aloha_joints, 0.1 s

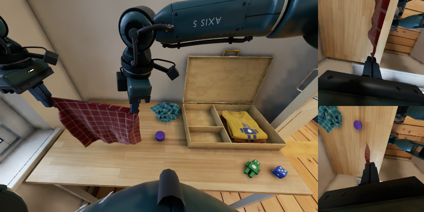R joints 120 6 -99 96 -62 70 154, 368 99 1077, 4 20 -98, -93 -36 -11, 1. L joints 131 77 -111 112 -74 103 -55, 372 371 1080, 1 -1 -100, -100 1 -1, 2. Torso joints 385. Base. Head 4 42. Camera 113 6 1320, 74 5 -67, 7 -100 0
[2.278, 1.338, -1.943, 1.956, -1.300, 1.795, -0.955, 0.02, 2.093, 0.098, -1.729, 1.671, -1.080, 1.227, 2.691, 0.01, 0.385, 0.000, 0.000, 0.000, 0.070, 0.732]

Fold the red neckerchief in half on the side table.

[2.289, 1.459, -1.924, 2.071, -1.318, 1.841, -0.941, 0.00, 2.115, 0.072, -1.727, 1.764, -1.092, 1.176, 2.800, 0.00, 0.385, 0.000, 0.000, 0.000, 0.069, 0.732]
